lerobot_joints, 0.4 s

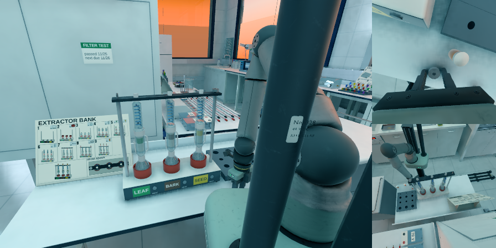R joints -1 49 7 138 39 -9 -70, 344 43 16, 0 0 -100, 61 -79 0, 38. Torso joints 569. Base. Camera -281 272 569, 93 0 -36, 0 -100 1
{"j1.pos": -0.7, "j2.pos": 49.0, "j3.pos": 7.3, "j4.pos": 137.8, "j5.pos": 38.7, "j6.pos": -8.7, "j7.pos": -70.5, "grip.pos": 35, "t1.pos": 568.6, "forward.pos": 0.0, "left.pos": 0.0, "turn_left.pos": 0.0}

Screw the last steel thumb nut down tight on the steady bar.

{"j1.pos": -1.3, "j2.pos": 47.8, "j3.pos": 6.7, "j4.pos": 138.3, "j5.pos": 38.9, "j6.pos": -7.8, "j7.pos": -70.4, "grip.pos": 0, "t1.pos": 568.7, "forward.pos": 0.0, "left.pos": 0.1, "turn_left.pos": 0.0}
